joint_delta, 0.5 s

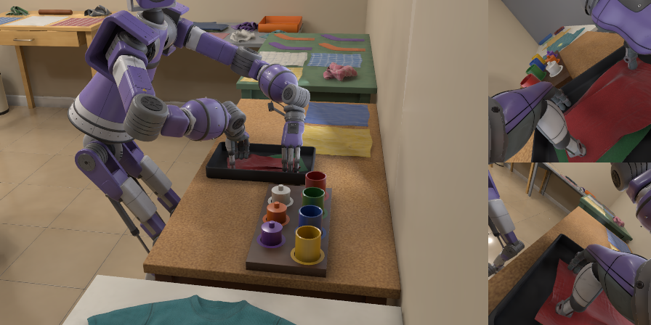R joints 80 62 -81 118 88 -48 -43, 365 -128 822, 1 0 -100, 2 100 0, 69, tips 14 4 124, 21 88 125, 4 88 126, -13 88 122. L joints 93 2 -82 54 94 -53 -48, 538 -137 822, 0 -1 -100, -2 100 -1, 79, tips 16 2 124, 21 -92 125, 4 -91 125, -13 -93 121. Torso joints 425. Base. Camera 664 -1586 1541, -16 88 -44, 99 17 -2

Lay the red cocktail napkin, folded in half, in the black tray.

R495505501494511504484506t501496500i500501500m500501500r500502500 L498492502489501501496509t499504499i500496500m500496500r500497500
